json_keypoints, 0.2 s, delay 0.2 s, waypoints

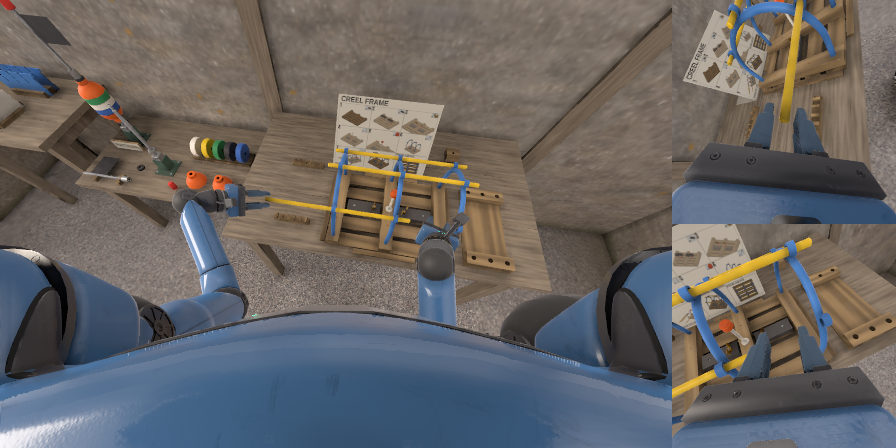R 409 -302 252, 72 -38 -57, -47 -88 0, 40. L 529 240 204, 37 -79 -49, -70 12 -71, 30. Base. Head 0 63. Camera 93 0 874, 45 0 -89, 0 -100 0
{"right": {"points": [321.7, -255.5, 320.2, 422.7, -275.0, 251.6, 394.6, -328.0, 251.6]}, "left": {"points": [484.6, 334.8, 263.5, 511.5, 243.1, 186.8, 546.0, 237.2, 222.0]}, "base": [0.0, 0.0, 0.000], "head": [0.002, 1.099]}

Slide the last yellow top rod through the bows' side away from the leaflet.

{"right": {"points": [321.1, -255.1, 320.5, 421.9, -274.3, 251.5, 394.0, -327.4, 251.7]}, "left": {"points": [484.2, 334.5, 262.6, 521.5, 241.3, 196.2, 535.5, 239.0, 210.3]}, "base": [0.5, 0.0, 0.000], "head": [0.000, 1.100]}
